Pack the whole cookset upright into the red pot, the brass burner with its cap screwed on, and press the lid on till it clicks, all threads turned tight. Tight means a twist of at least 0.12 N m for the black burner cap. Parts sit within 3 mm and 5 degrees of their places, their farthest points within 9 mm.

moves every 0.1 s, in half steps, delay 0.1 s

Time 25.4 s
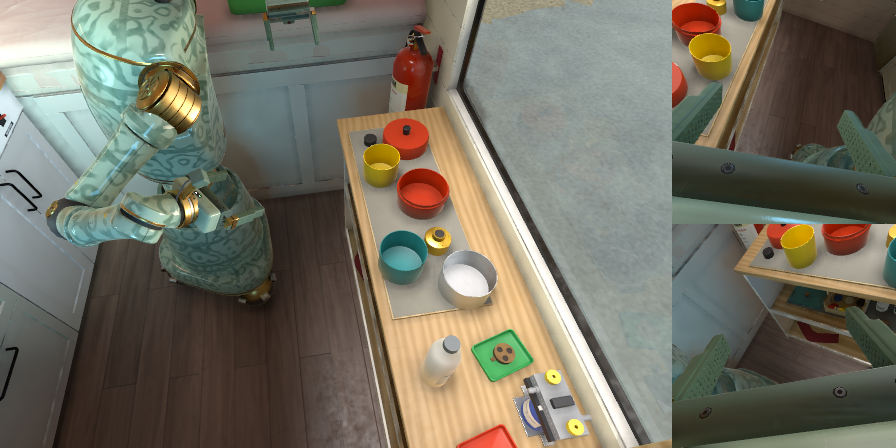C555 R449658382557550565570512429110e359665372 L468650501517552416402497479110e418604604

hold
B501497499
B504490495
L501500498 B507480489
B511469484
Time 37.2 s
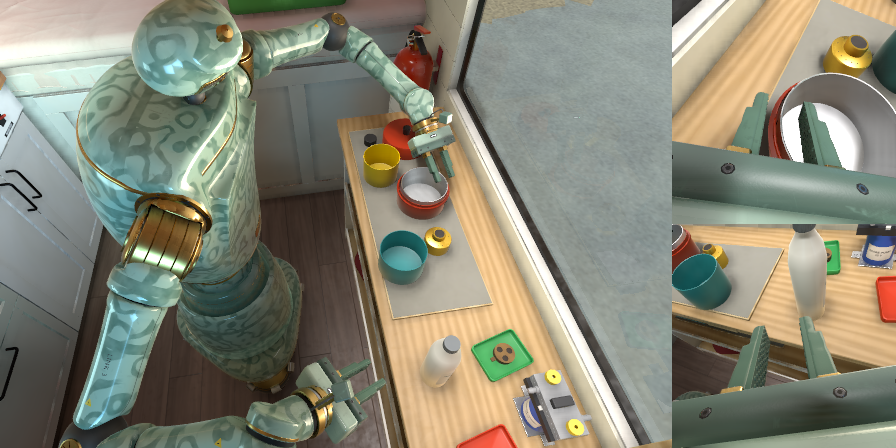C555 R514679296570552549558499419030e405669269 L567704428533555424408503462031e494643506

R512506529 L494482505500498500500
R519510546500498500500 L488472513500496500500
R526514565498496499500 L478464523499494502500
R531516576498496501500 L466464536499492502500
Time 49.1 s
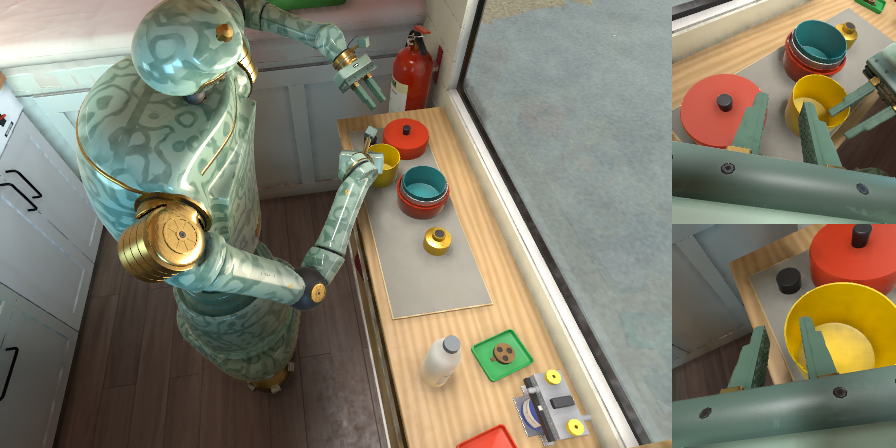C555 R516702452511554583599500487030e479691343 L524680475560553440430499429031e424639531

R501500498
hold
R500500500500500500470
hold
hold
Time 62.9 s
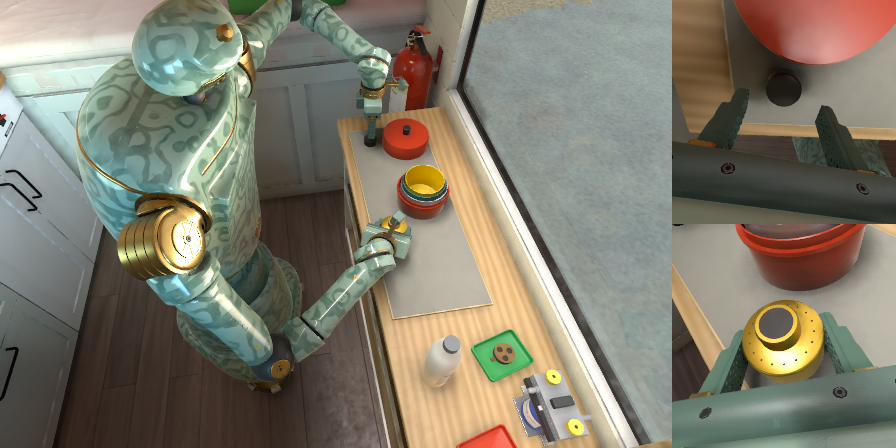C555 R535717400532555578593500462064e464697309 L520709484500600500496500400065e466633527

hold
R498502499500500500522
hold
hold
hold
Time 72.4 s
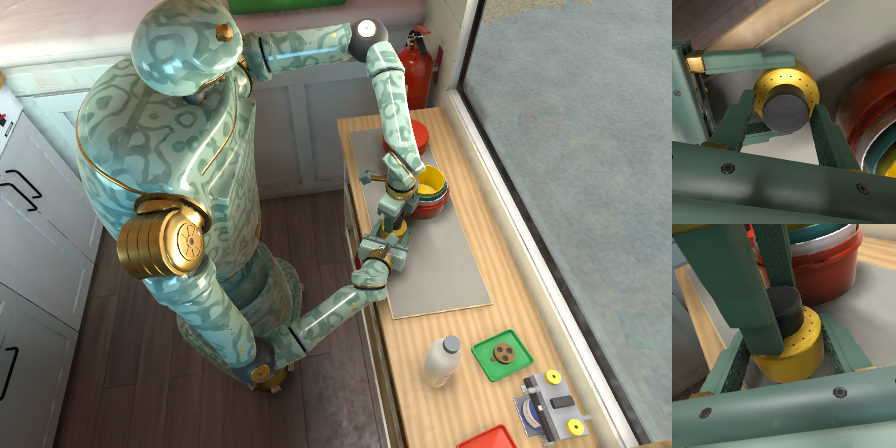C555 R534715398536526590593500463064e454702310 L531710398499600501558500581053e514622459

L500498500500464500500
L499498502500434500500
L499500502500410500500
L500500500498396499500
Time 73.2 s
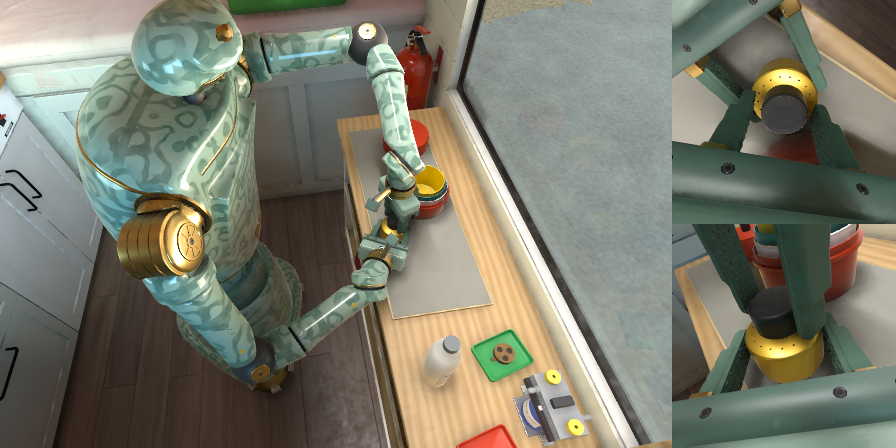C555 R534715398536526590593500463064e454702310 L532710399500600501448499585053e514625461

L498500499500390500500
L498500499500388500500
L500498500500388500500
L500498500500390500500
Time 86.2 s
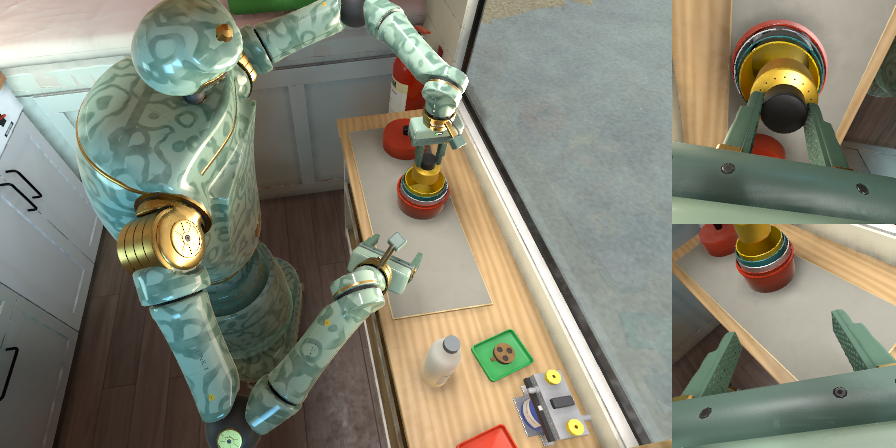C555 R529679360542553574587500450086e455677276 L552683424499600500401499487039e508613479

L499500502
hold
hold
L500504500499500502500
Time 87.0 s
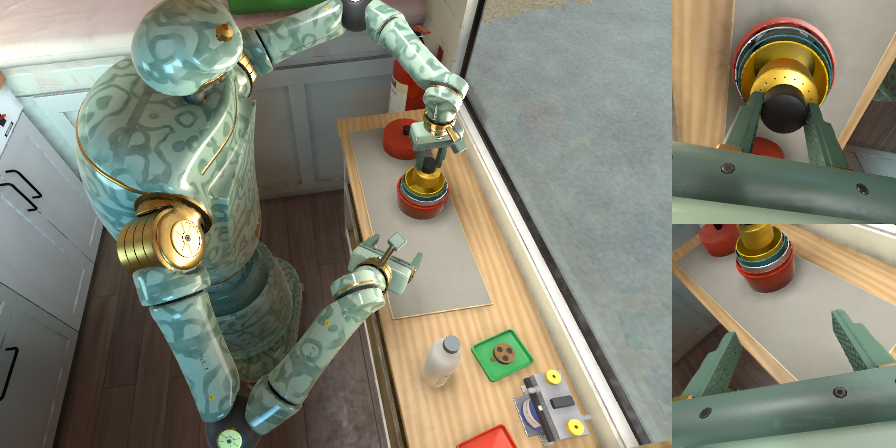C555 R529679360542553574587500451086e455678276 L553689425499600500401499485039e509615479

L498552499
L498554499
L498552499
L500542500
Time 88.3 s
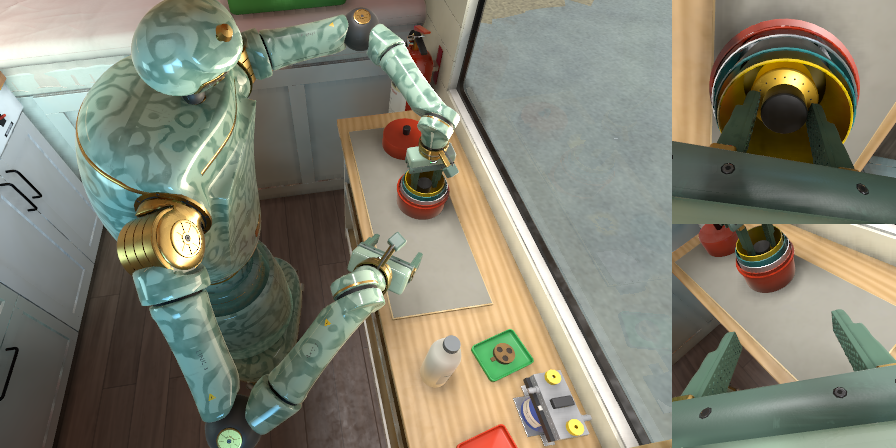C555 R529679360542553574587500451086e455678276 L553707425499600500401499485053e511627478

hold
L499494502
L499488502
L498476501
L498462501
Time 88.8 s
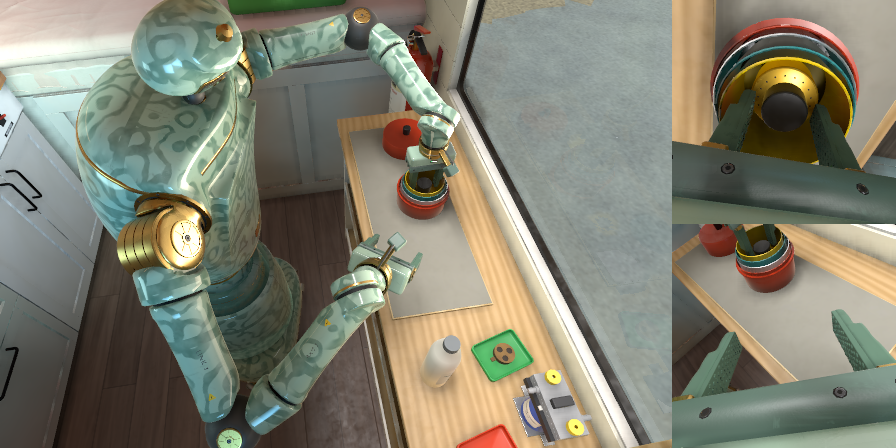C555 R529679360542553574587500451086e455678276 L553706426499600500401499485053e511626478

L498452508497496497500
L495450517493492496500
L493458531488486492500
L492472541483482488500
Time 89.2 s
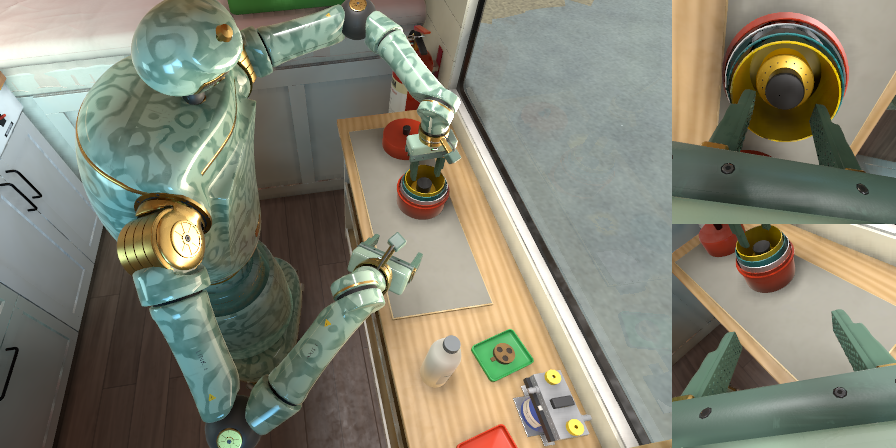C555 R529679360542553574587500451086e455678276 L552697427501600498402501482053e509621483

L491484550479478485500
L490494553480476483500
L487502557480476483500
L487506555477476485500
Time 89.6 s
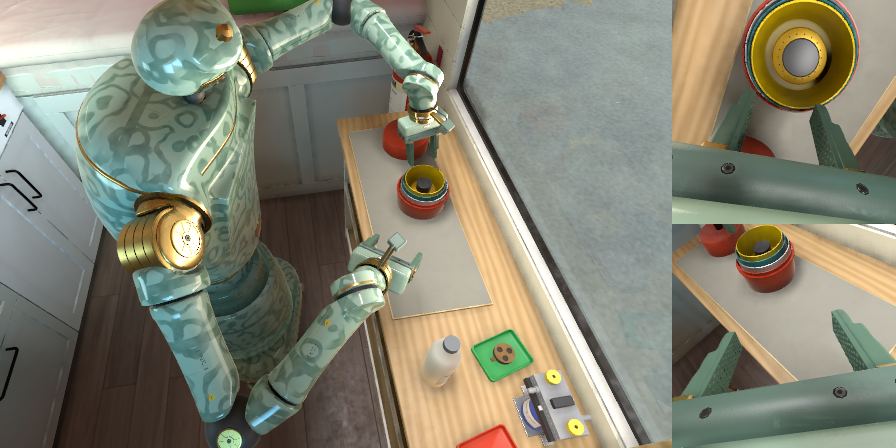C555 R529679360542553574587500451086e455678276 L550693437513598485406507466053e499622500

L489508555477476485500
L489510557479476485500
L491508558480476483500
L489508557478476483500
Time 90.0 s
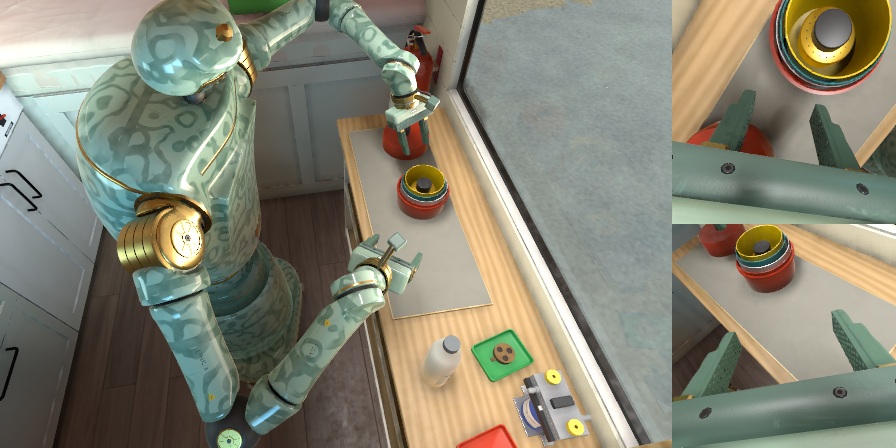C555 R529679360542553574587500451086e455678276 L548695449528592472415510448053e485628516

L489510557477476485500
L491510558477476485500
L491510558480476483500
L489508557480476483500
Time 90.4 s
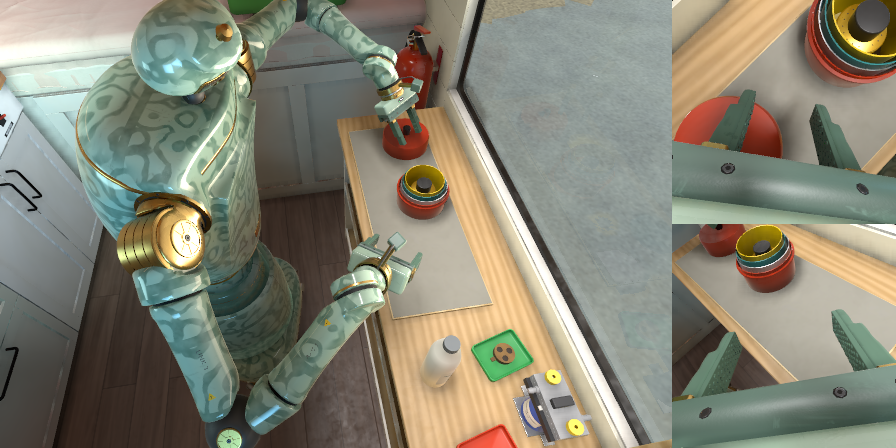C555 R529679360542553574587500451086e455678276 L546697462544582464428509432053e468633526

L488508559478476483500
L488508559478476483500
L489508555479478485500
L491508550483480487500
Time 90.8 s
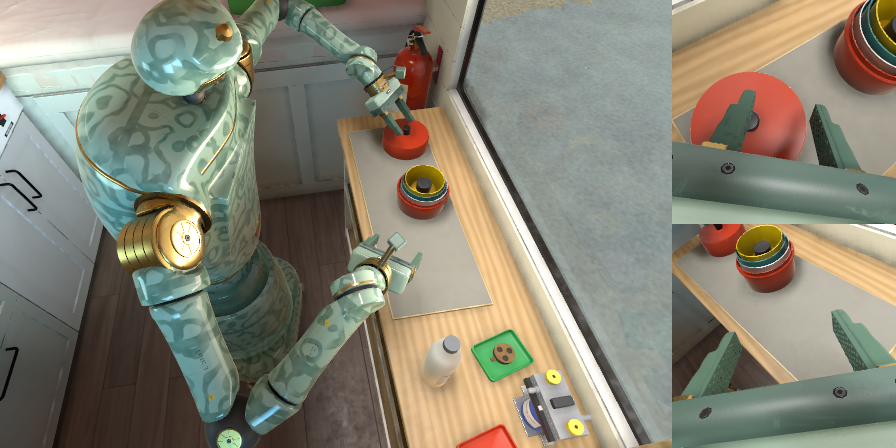C555 R529679360542553574587500451086e455678276 L544699474561570462442505418053e454635531

L492508539486484490500
L494506525490490493500
L498502514495494496500
hold
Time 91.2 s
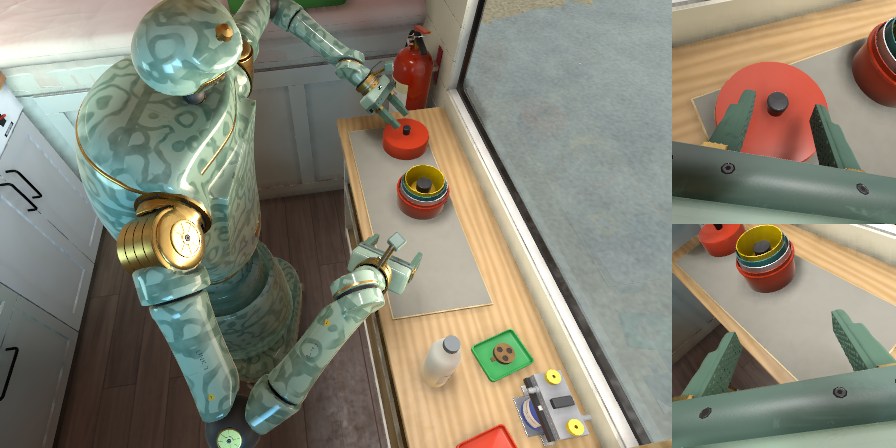C555 R529679360542553574587500451086e455678276 L543700483570560462453500412053e447635532

hold
hold
L502504499
L506510495
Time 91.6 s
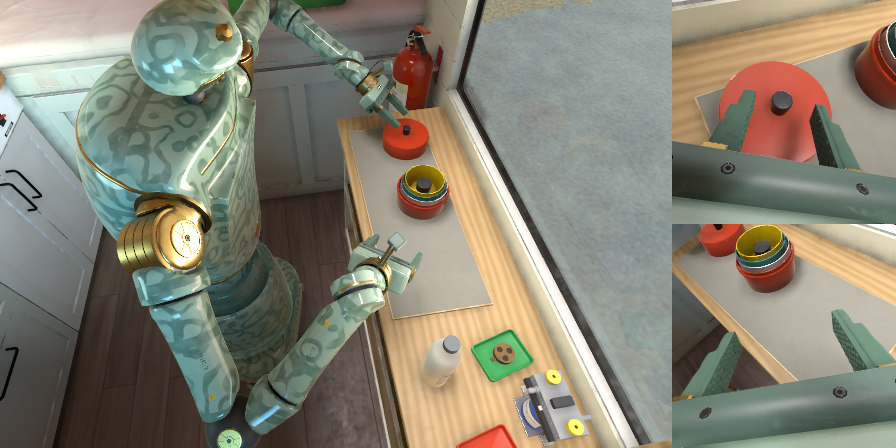C555 R529679360542553574587500451086e455678276 L543700483571560463454499411053e446635532

L512518493
L517524493
L517526493
L516526490
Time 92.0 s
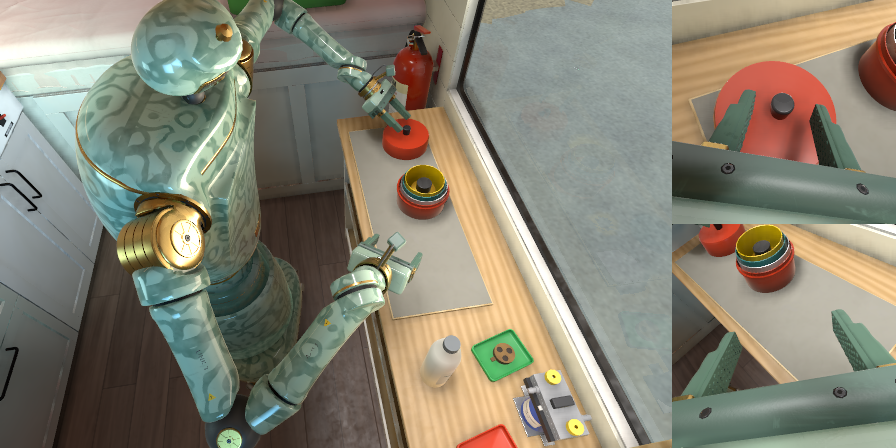C555 R529679360542553574587500451086e455678276 L546704482571560463454499411053e451636531

L512520493501500498500
L507512496
L503504497
hold
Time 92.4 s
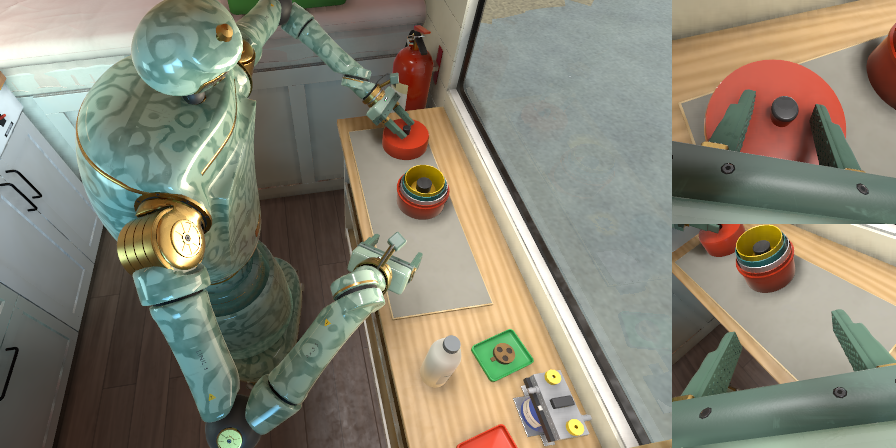C555 R529679360542553574587500451086e455678276 L549709481571560463454500411053e455638530

hold
L499498502500500500460
L499498502500500500460
L500500500500500500460
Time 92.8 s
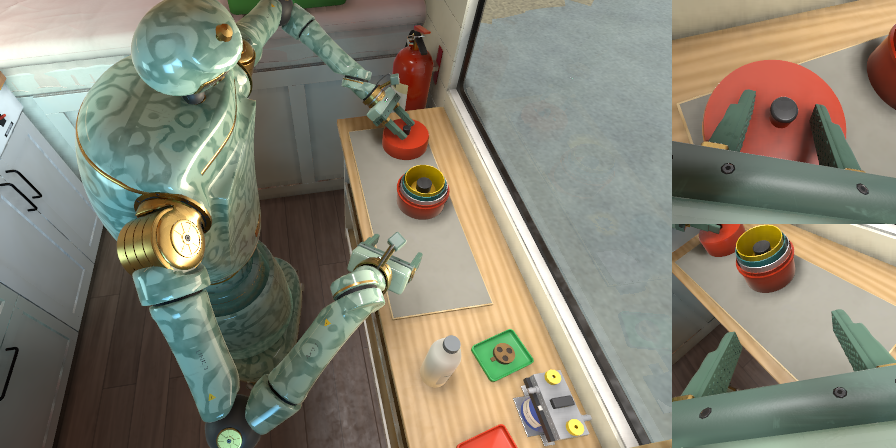C555 R529679360542553574587500451086e455678276 L549709481571559463454500411041e456638530

hold
L500498500
L498492499
L499484498
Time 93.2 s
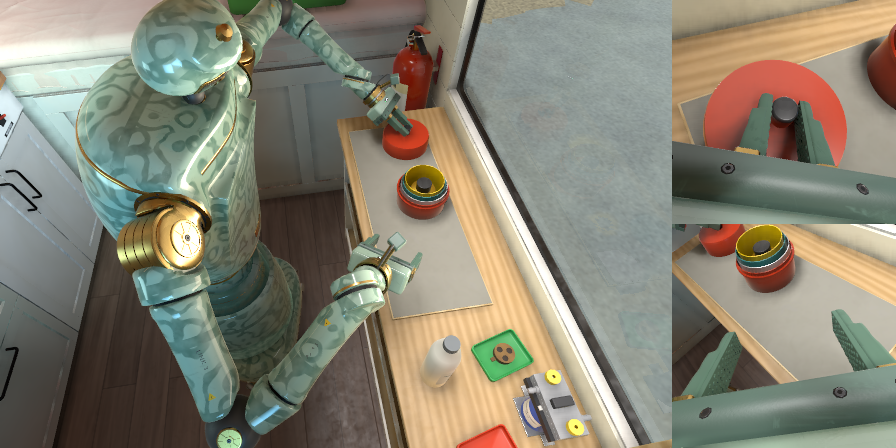C555 R529679360542553574587500451086e455678276 L549709481571560463454500411022e456638530

L502468488500502500500
L503454476500504500500
L505442457500508500500
L504434445500510500500
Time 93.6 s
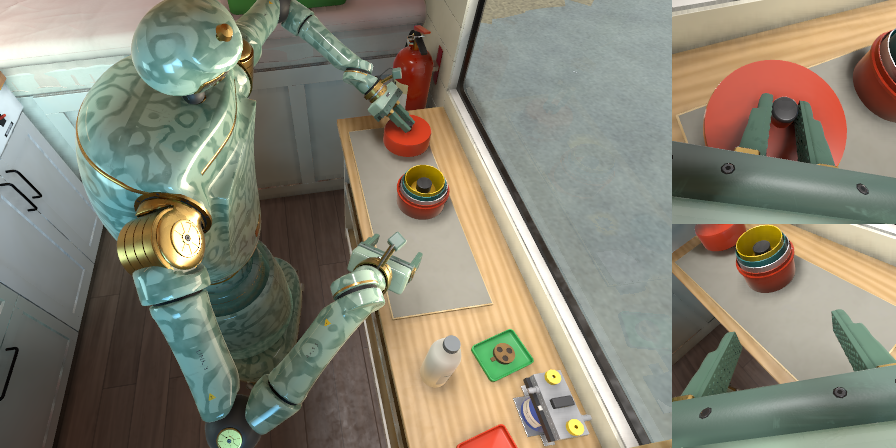C555 R529679360542553574587500451086e455678276 L549702477570560461452499412022e455636530

L505430435500512500500
L507430429501512498500e529482494
L508436425499512498500e536482490
L507444421498514499500e541488488
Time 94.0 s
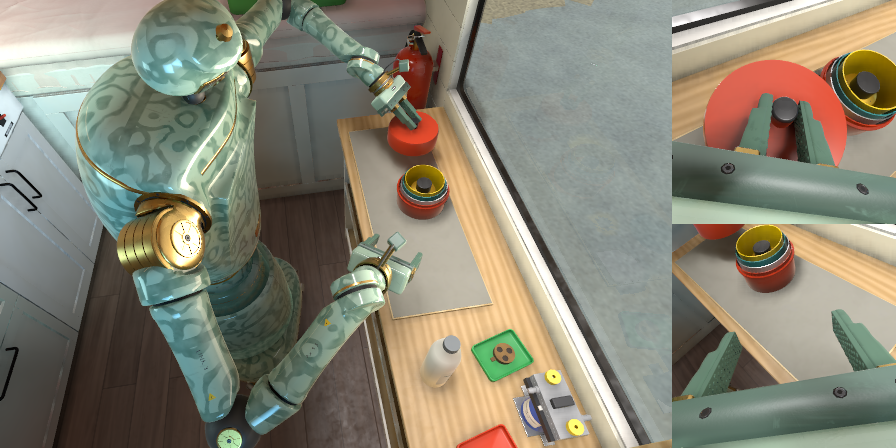C555 R529679360542553574587500451086e455678276 L550687463567560456445500417022e458634530

L507462414500516500500e554492481
L509474409500516500500
L510488405498516499500
L508498404498516499500
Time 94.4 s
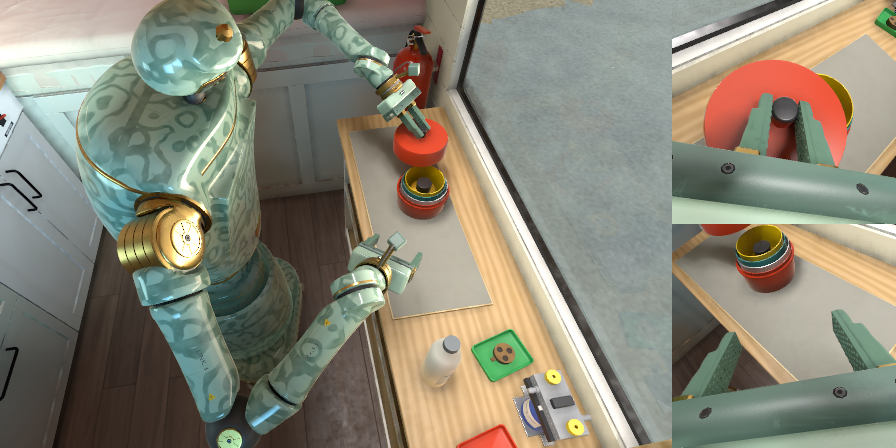C555 R529679360542553574587500451086e455678276 L552680444561560448435500424022e469631525

L508508412501516498500
L506516426501514498500e555504464
L503522449500510500500
L500524466
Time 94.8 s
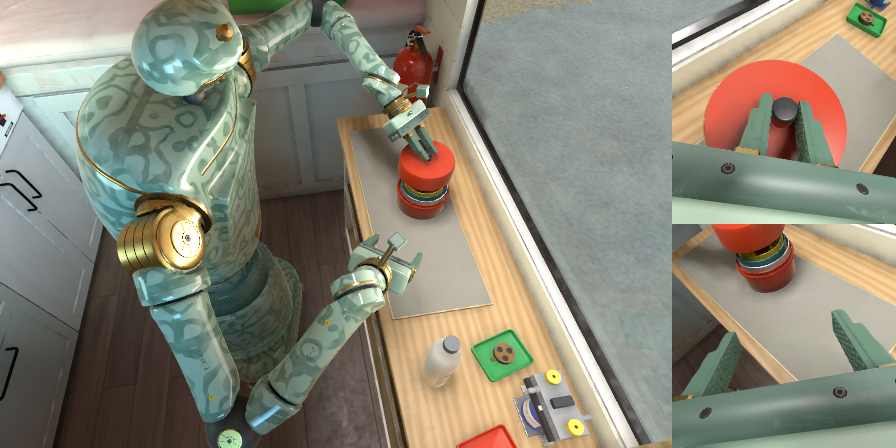C555 R529679360542553574587500451086e455678276 L554683426555560442427500431022e483632517

L498518485498502499500
L499510496
hold
hold
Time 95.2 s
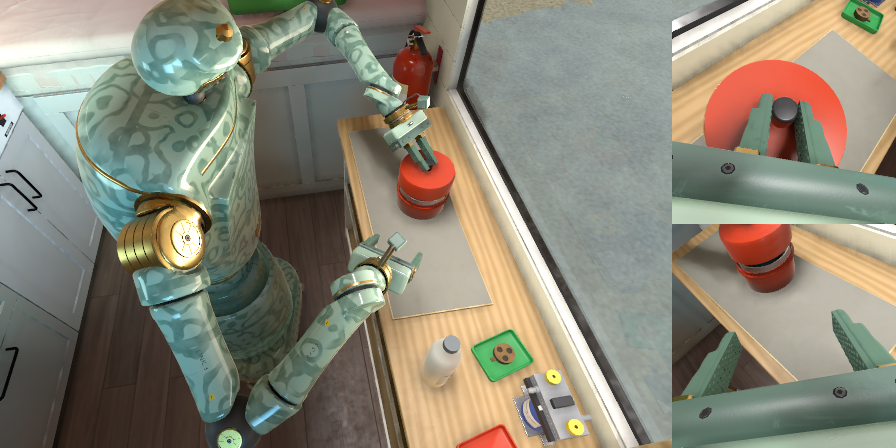C555 R529679360542553574587500451086e455678276 L554687423554559441426500432022e487635514

hold
L499502502
L499508502
L498514501
L498518501
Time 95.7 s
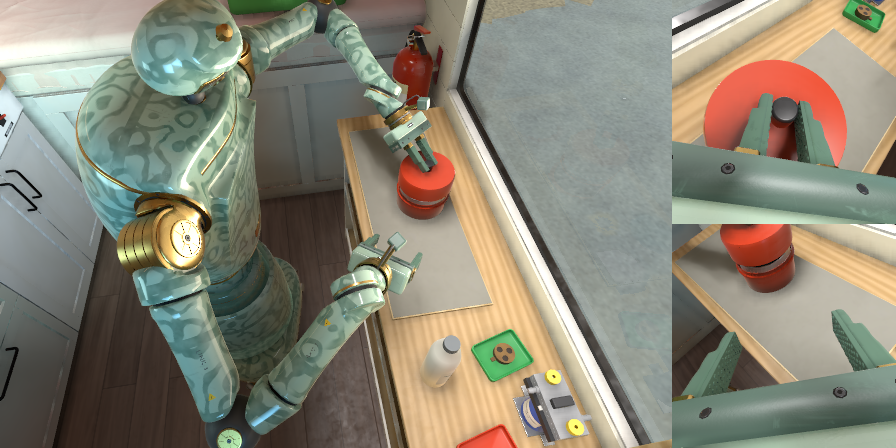C555 R529679360542553574587500451086e455678276 L554688423554559441426500432022e487635514

L499520502
L500520500502500501500
L500518500
L498518499
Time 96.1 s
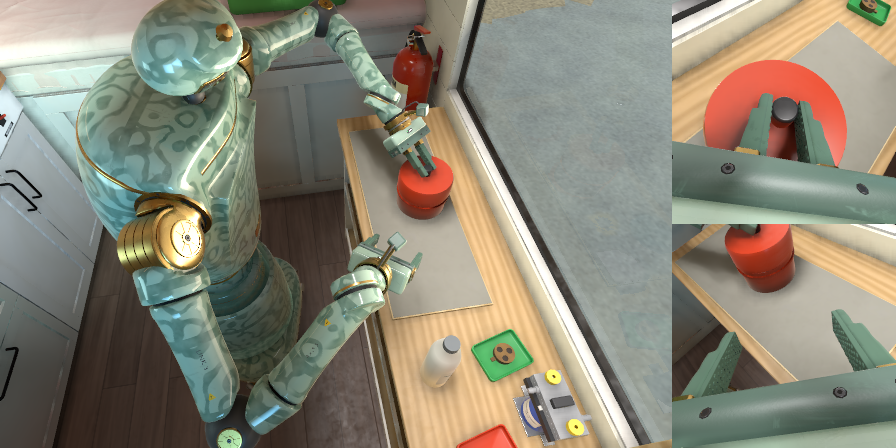C555 R529679360542553574587500451086e455678276 L554693423554560441426500432022e487638514

L498516501
L499514502
L498516501
L499522502
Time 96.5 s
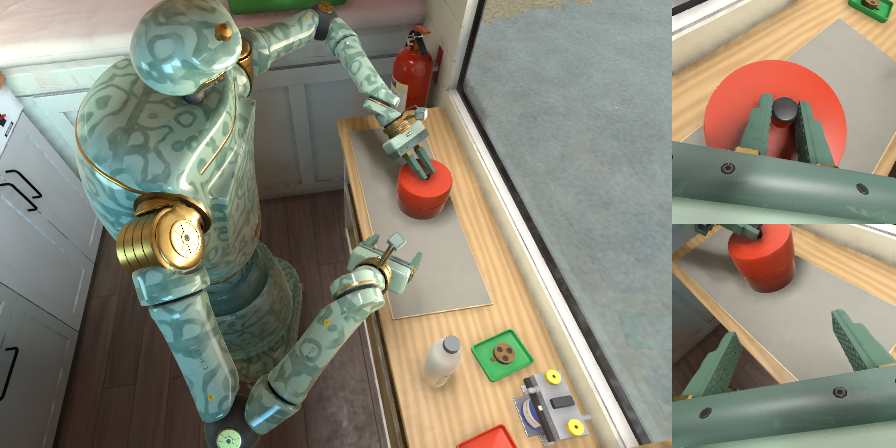C555 R529678360542553574587499451086e455677276 L554695423554559441426500433022e487640514

L499524502
L499524502
hold
hold
L499518502
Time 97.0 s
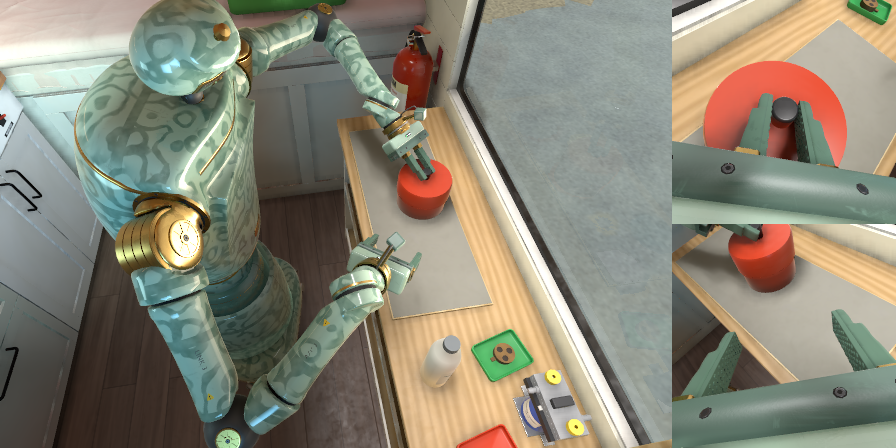C555 R529679360542553574587499451086e455678276 L554695423555558440426500432022e487641514

L499510502
L499504502e504488499
L499498502e505486497
L499496502e502490499
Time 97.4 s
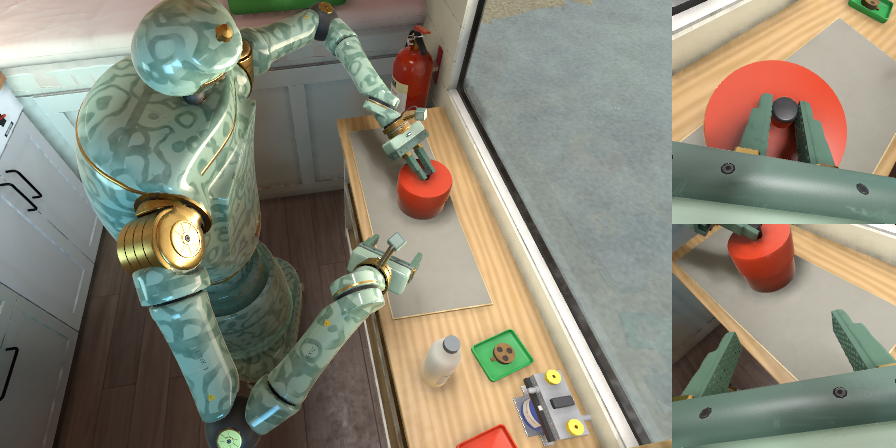C555 R529679360542553574587500451086e455678276 L554695423554559441426500432022e487640514

Le502494499
hold
hold
L499496502500500500540
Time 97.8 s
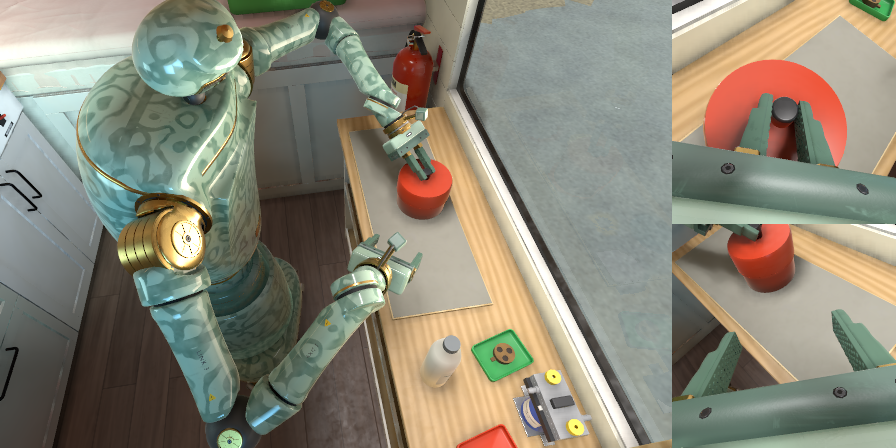C555 R529679360542553574587500451086e455678276 L554695423554560441426500433022e487639514

L498496499500500500540
L498498499500500500539
hold
hold
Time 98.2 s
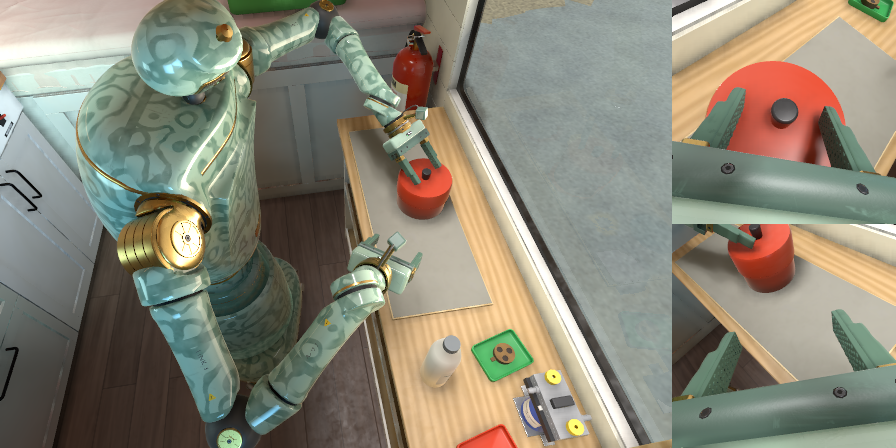C555 R529679360542553574587500451086e455678276 L554695423554560441426500433070e487639514

L497496503
L494488505
L491478508
L486468512
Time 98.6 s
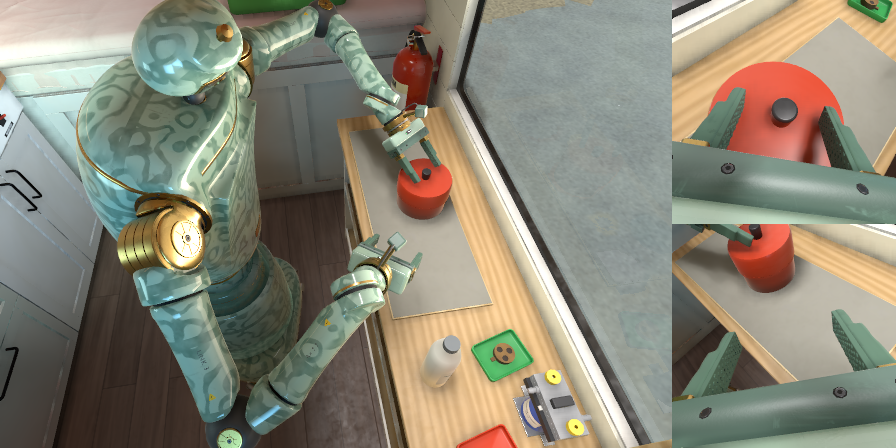C555 R529679360542553574587500451086e455678276 L553693424554560441426500433070e487638514

L479454521
L472444529
L464438535
L461440538
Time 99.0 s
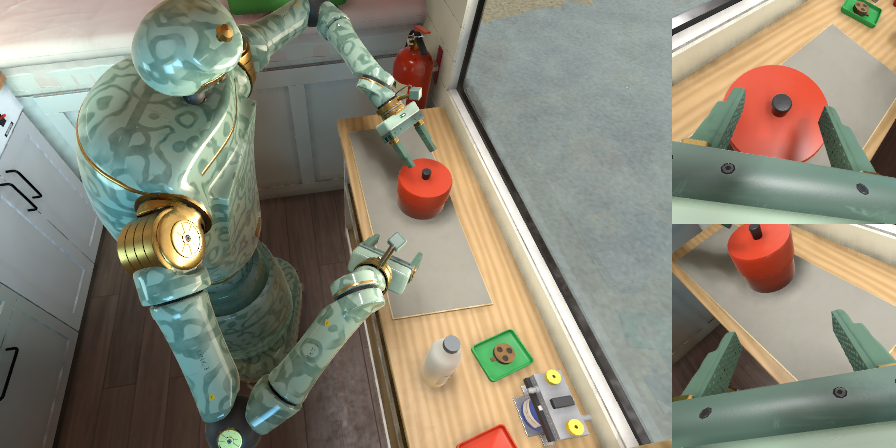C555 R529679360542553574587500451086e455678276 L548683429554560441426500433070e481633519

L464446537
L468454530
L477468522
L486480512
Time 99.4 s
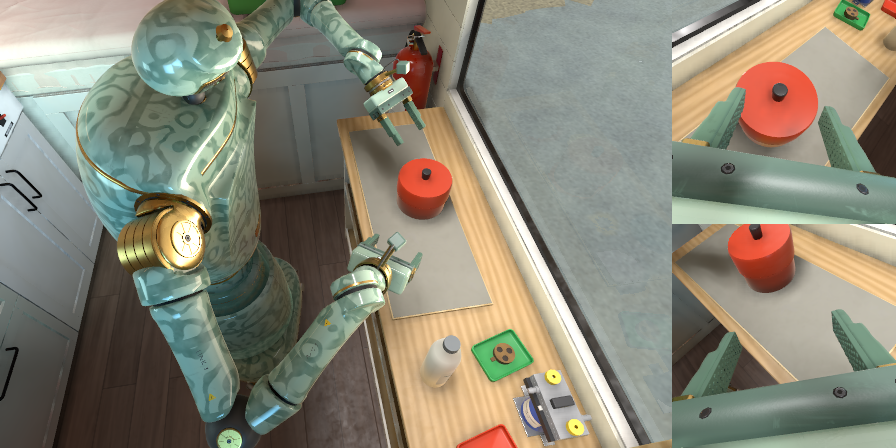C555 R529679360542553574587500451086e455678276 L541672437554560441426500433070e469630526

L494490505
hold
hold
hold
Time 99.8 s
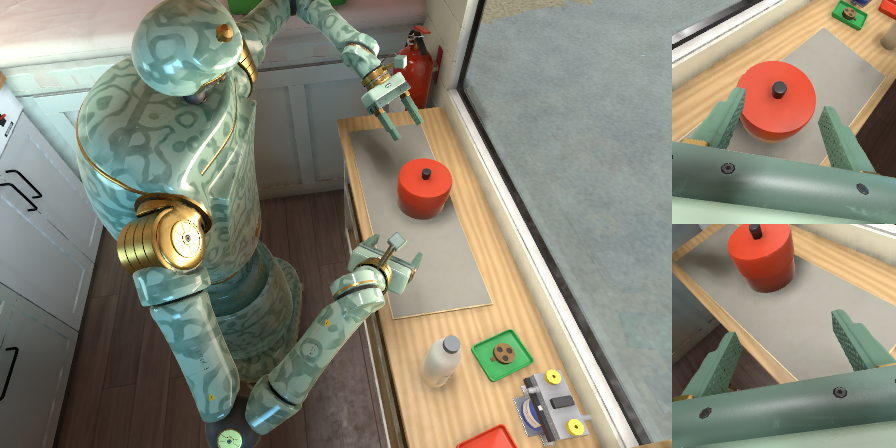C555 R529679360542553574587500451086e455678276 L540670438554560441426500433070e466629527

hold
hold
hold
hold
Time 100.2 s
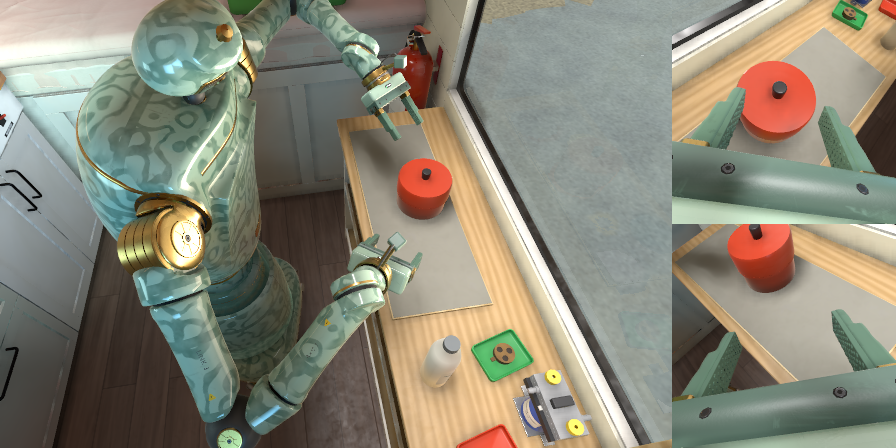C555 R529679360542553574587500451086e455678276 L540670438554560441426500433070e466629527

hold
hold
hold
hold
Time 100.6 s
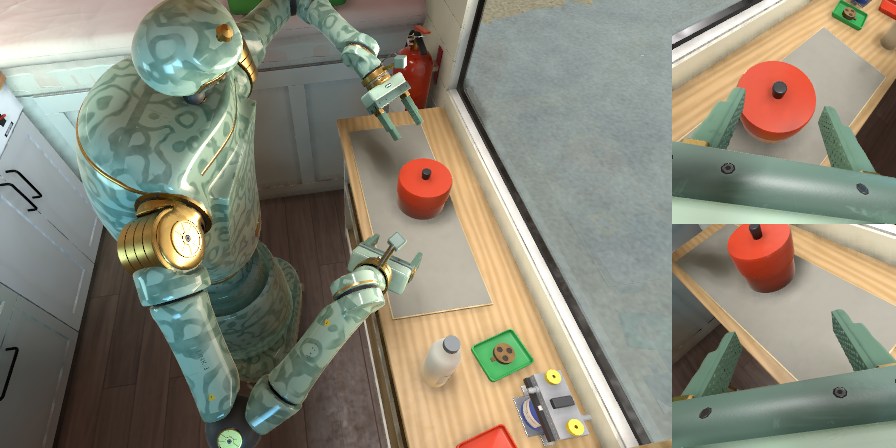C555 R529679360542553574587500451086e455678276 L540670438554560441426500433070e466629527

done
